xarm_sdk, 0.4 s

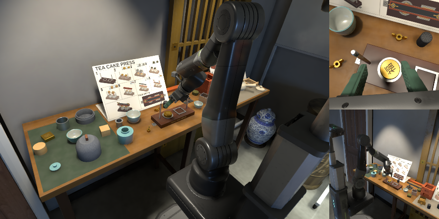R 454 -91 920, 50 21 -84, 39 -92 0, 56. Base. Camera -210 476 1472, 64 -52 -56, -59 -81 7
arm.set_servo_cartesian([454.4, -91.5, 920.0, -179.9, -33.1, 22.9])
arm.set_gripper_position(435)
base.move(0.0, 0.0, 0.0)

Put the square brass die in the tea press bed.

arm.set_servo_cartesian([469.6, -26.4, 961.0, -180.0, -33.1, 36.8])
base.move(0.0, -0.1, 0.0)
